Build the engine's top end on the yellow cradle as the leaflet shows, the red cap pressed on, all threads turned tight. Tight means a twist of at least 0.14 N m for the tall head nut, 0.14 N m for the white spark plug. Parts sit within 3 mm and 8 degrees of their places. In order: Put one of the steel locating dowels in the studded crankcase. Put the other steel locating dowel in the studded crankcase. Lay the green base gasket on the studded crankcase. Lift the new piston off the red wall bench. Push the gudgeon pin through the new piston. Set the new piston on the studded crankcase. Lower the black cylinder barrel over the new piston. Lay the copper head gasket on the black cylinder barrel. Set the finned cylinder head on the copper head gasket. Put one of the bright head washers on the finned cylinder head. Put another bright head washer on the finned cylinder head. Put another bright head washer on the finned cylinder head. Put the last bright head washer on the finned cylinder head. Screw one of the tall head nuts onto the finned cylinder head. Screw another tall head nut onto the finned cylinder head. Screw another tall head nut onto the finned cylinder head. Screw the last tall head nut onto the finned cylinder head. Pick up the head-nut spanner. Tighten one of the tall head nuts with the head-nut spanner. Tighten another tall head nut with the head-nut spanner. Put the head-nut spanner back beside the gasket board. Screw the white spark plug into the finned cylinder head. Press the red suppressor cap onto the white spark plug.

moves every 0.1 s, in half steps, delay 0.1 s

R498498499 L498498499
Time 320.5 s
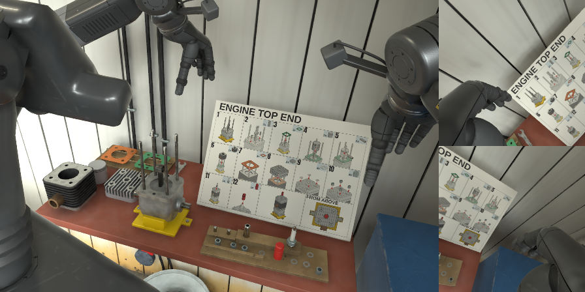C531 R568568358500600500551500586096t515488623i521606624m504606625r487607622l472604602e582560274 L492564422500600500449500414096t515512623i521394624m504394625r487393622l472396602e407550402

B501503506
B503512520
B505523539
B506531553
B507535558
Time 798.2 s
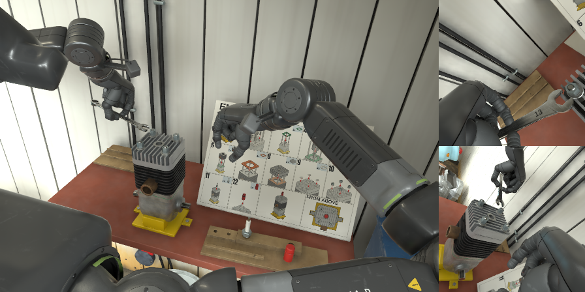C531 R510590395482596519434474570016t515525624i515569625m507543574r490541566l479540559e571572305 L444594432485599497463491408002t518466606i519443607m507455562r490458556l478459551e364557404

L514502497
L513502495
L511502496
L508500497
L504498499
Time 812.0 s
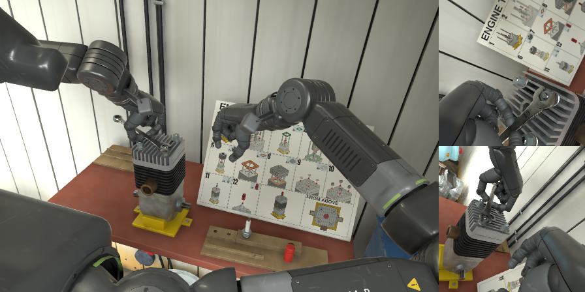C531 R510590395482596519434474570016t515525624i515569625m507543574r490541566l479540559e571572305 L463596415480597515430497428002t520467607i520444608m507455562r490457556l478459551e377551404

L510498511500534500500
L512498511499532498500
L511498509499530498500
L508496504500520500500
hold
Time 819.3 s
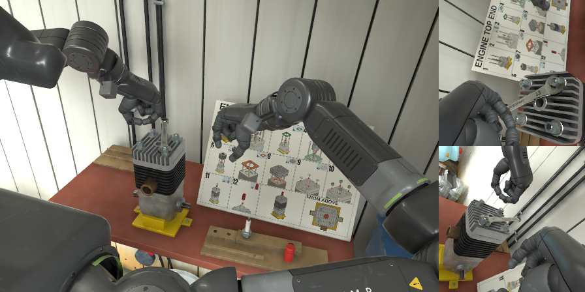C531 R510590395482596519434474570016t515525624i515569625m507543574r490541566l479540559e570571305 L461591420486597521411497455000t517460607i519448608m507457574r490460566l479461560e368554404

Lt501498498i501504498r500500497l501500497
R497498499 L498498501t500498499i500503499r500500498l501500498
L501498504499504498500t500503500i499497500m499500500l501500500
L508500512497510497500t500509500i499489500m499500502r500500502l500500502
L517502526494518496500t500512500i498485500
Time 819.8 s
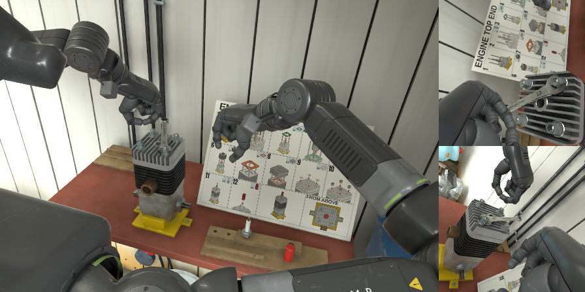C531 R510590395482596519434474570016t515525624i515569625m507543574r490541566l479540559e570571305 L461591421487597521410497457000t517462606i519447608m506457571r490460563l479461558e368555404

L525504536494524496500m500500502r500500502
L526506540492526494500m500500502
L528506539492526494500t500502500r500500501
L528506537492524494500
L521510531494522496500
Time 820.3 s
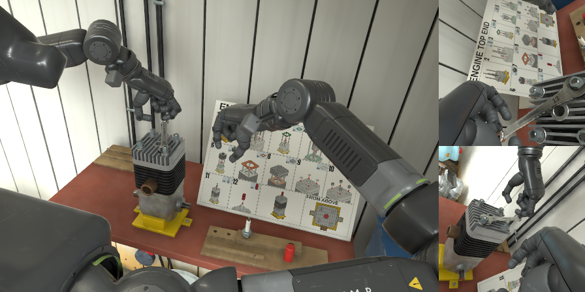C531 R510590395482597519434474570016t515525624i515569625m507543574r490541566l479540559e571571305 L470593431495599515402498479013t517473606i517433608m506457574r490460566l479461559e373563408

L513518519497514497500
L505522509499508496500
L501522502
L497516499e498504501
hold
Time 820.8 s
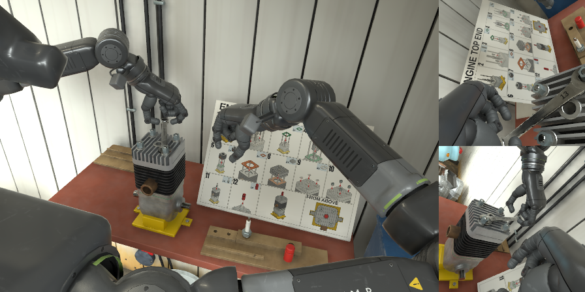C531 R510590395482596519434474570016t515525624i515569625m507543574r490541566l479540559e571571305 L472598434498599514401500486013t517473606i517433608m506457574r490460566l479461559e375568409

hold
hold
hold
L496506501
L496512501
L497516499
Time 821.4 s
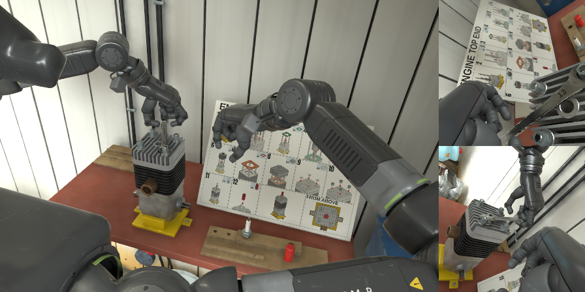C531 R510590395482596519434474570016t515525624i515569625m507543574r490541566l479540559e571571305 L472600434498599514401500486013t517473606i517433608m506457574r490460566l479461559e374568409

L497512499
L497508499
hold
hold
Lt500497500i500503500
Lt500495500i501505500
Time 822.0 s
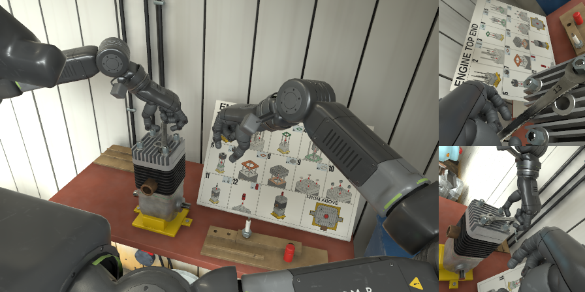C531 R510590395482596519434474570016t515525624i515569625m507543574r490541566l479540559e570571305 L472603434498599514401500486013t517473606i517433608m506457574r490460566l479461559e374569409

Li501505500
Li501506499
Li500506500
Lt500499500i500505500
Lt500498500i500505500
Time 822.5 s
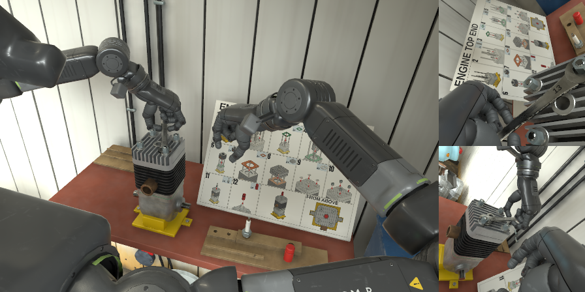C531 R510590395482596519434474570016t515525624i515569625m507543574r490541566l479540559e570571305 L472603434498599514401500486004t517468606i518441608m506457574r490460566l479461559e374569409

Lt500501500i500501499
Lt501498499i501503498m500500498r500500498l500500499
Lt501497498i501503497m500500497r500500497l501500497
Lt501496498i501504498m500500497
Lt500496499m500500497r500500497l501500497
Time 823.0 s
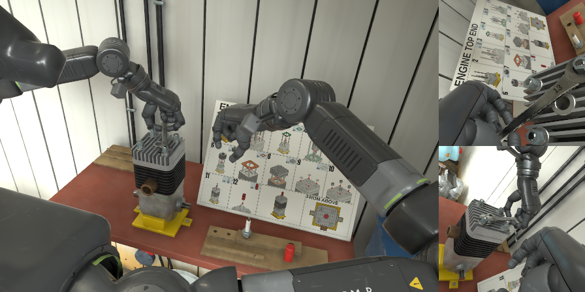C531 R510590395482596519434474570016t515525624i515569625m507543574r490541566l479540559e571571305 L472603434498599514401500486002t518467606i519443607m506457572r490460564l479461557e374569409

Li500504499m500500497r500500497
Lm500500497l500500498
Lt500497498m500500497r500500497l500500498
hold
Lm500500497r500499498l500499498
hold
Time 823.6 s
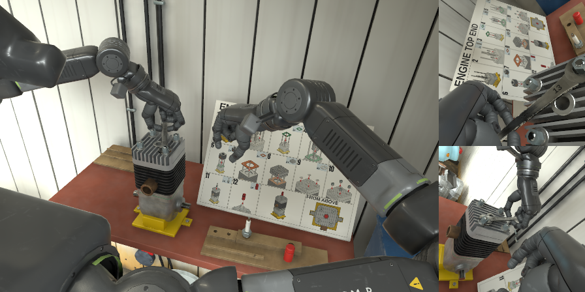C531 R510590395482596519434474570016t515525624i515569625m507543574r490541566l479540559e571571305 L472603434498599514401500486001t518466606i518443608m506457567r490460559l479461554e374569409

hold
Lm500499499r499499499l500499499
hold
L497496499
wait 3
Lt500499500i501502499
Lt500499500i500501500
Lt500501500i500499500
Lt500502500i499498500
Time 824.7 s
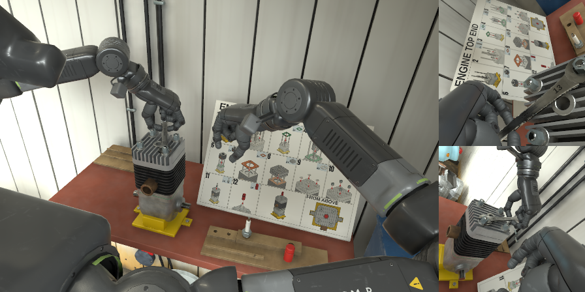C531 R510590395482596519434474570016t515525624i515569625m507543574r490541566l479540559e571571305 L472602434498599514401500486002t518466606i519442609m506456564r490459558l478459552e374569409

Lt500503499i500498499
Lt500503499i500497499
hold
Lt500500501i500497500m500501504r500501502l500501502
L497498499499500498500t500499501m500500506r501502503l501503503
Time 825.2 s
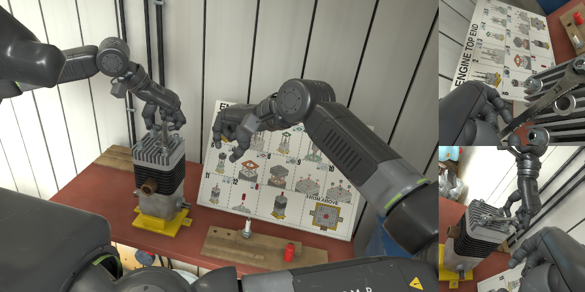C531 R510590395482596519434474570016t515525624i515569625m507543574r490541566l479540559e571571305 L472602434498599514401500486008t518470605i518439608m506456564r490459558l478459552e374569409

L497496499500500494500m500500506r500501506l501501505
L497494499502500493500m500500505
L497494499501500496500m500500504l500500502
Lr500500502l500500502
Lr500500502
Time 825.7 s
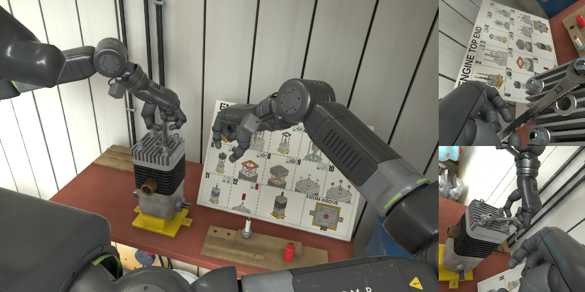C531 R510590395482596519434474570016t515525624i515569625m507543574r490541566l479540559e570571305 L472602434502599514401504486008t518469606i518437608m506456573r490460564l479461557e373570409

Ll500500502
Lt499495500i500505500
hold
Lt500496500i500505500
Lt500502499i500501499
Lt501500499i501503498m500500499r500500499l501500499
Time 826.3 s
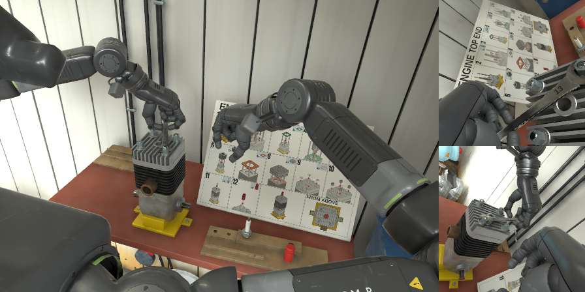C531 R510590395482596519434474570016t515525624i515569625m507543574r490541566l479540559e571571305 L472602434502599514401504486002t517466607i518440609m506456574r490460566l478461559e373570409

Lt501498498i501504497m500500497r500500497l501500497
Li501503498
Lt500497499i500503499m500500497r500500497l501500497
Lt500497499m500500497r500500497l501499498
Lm500500497l501499498
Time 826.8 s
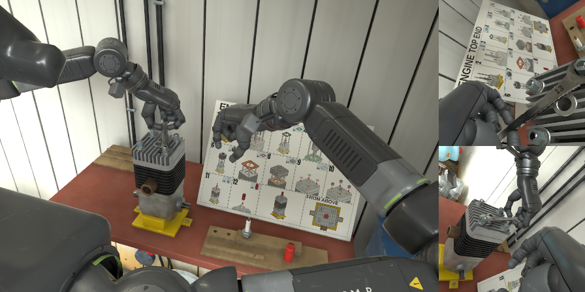C531 R510590395482596519434474570016t515525624i515569625m507543574r490541566l479540559e571571305 L472602434502599514401504486002t518466606i518442607m506456570r490460562l479461556e373570409

L497498499t500496499i501504499m500500497r500500497l500500498
Lm500500497r500499497l500500498
hold
L497496499m500499498l500499499
L497492499
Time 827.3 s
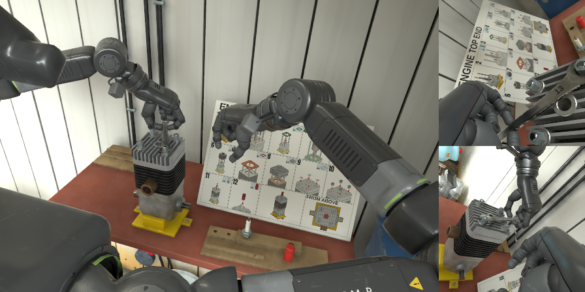C531 R510590395482596519434474570016t515525624i515569625m507543574r490541566l479540559e571571305 L472602434502599514401504486002t518466606i519442608m506456566r490459558l479460553e373570409

L499486498r500499499l500499499
L499478496
L498474494
L498472494
L498476494
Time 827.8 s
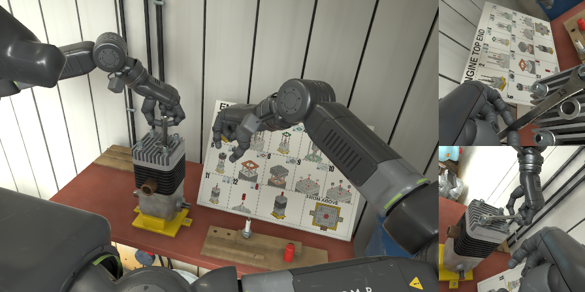C531 R510590395482596519434474570016t515525624i515569625m507543574r490541566l479540559e571571305 L472598434502599514401504486002t518466606i519442608m506455565r490458557l478459552e373569409

L498482494
L499490496
hold
hold
hold
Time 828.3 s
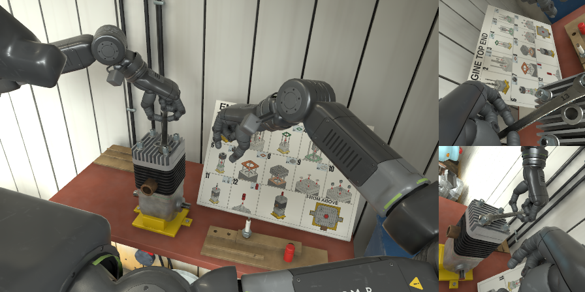C531 R510590395482596519434474570016t515525624i515569625m507543574r490541566l479540559e571571305 L472595433502599514401504486002t517465606i519442608m506455565r490458557l478459552e374567409

Li500504498m500501501r500500501l500500501
Lm500501502r500500502l501501502
Lt501496498m500501503r500500503l501501503
Lm500500503
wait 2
L496502501
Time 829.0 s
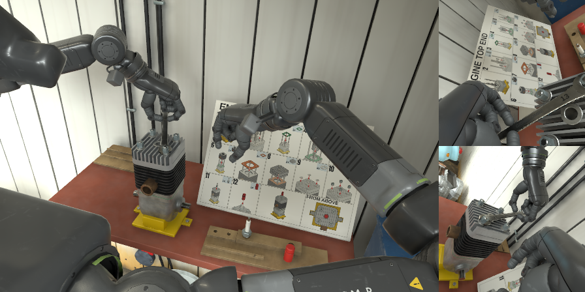C531 R510590395482596519434474570016t515525624i515569625m507543574r490541566l479540559e571571305 L472595433502599514401504486001t517465606i518442608m506456568r490458561l479460555e374567409

L496510501
L496518501
L498522501
L498522501i501505497r500500501
L497516499e498504501
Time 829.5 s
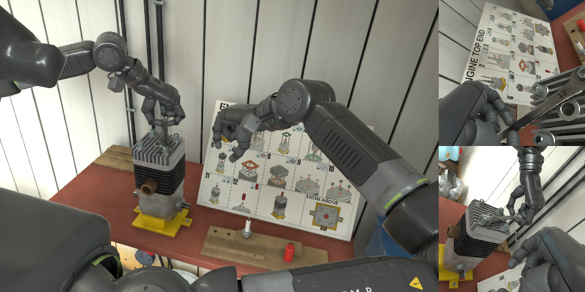C531 R510590395482596519434474570016t515525624i515569625m507543574r490541566l479540559e570571305 L472600434502599514401504486001t518465606i518442608m506456568r490459561l479460555e373570409

L497510499t501494497i502507496m500500499r500500499e496500499
hold
L497502499t500493497i501508496l500500499
Lt500494498i500506497m500500499
Lt500498499i500502499m500499500
L497500499t501501500i501500500m500500501r500500501l500500501
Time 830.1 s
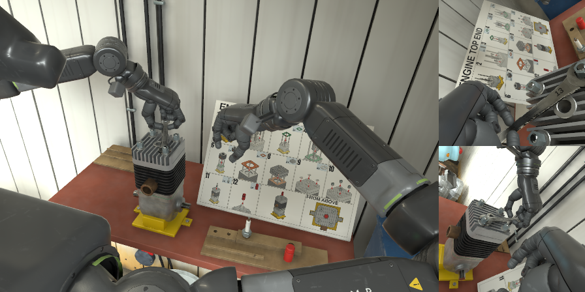C531 R510590395482596519434474570016t515525624i515569625m507543574r490541566l479540559e571571305 L472601434502599514401504486001t517465606i518443608m506456567r490459560l479460554e373570409

Lt501502500i501498500m500500501
Lt500502500i500498500
Lt500503500i500497500
Lt500506501i499493500m500500501
Lt500507502i499493500m500500503r500500502l500500502
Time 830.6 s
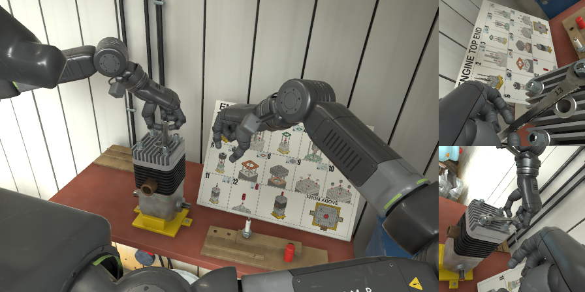C531 R510590395482596519434474570016t515525624i515569625m507543574r490541566l479540559e571571305 L472602434502599514401504486006t518468606i519439608m506456568r491459561l478460555e373570409

L497498499t500504500m500500504r500501503
Lt499501500m500500504r500502503
Li499499499m500500503r500501503l500500502
L497492499
L497484499t500502500i499497500l501501502
